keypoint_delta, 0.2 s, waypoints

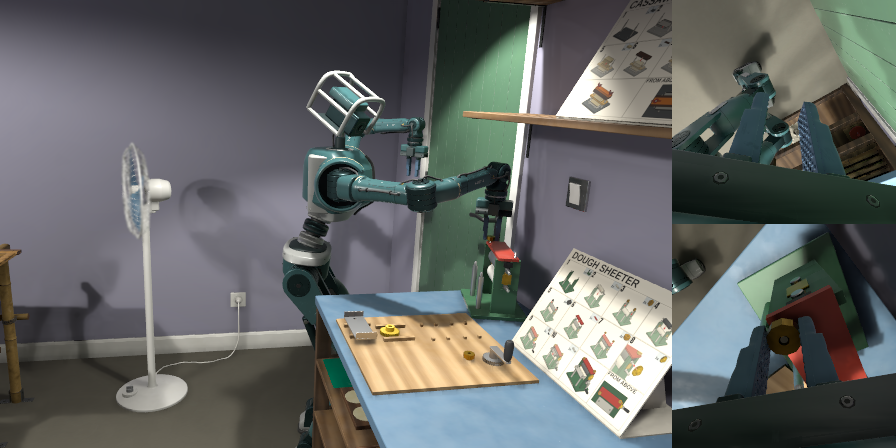R 517 421 1698, 0 100 0, 94 0 -33, 25. L 342 312 2330, -1 100 0, 82 1 -57, 27. Base. Camera 630, 1 23 97, 100 -4 0

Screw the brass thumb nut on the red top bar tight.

R499499500489500502510501496 L499500500 B499500500
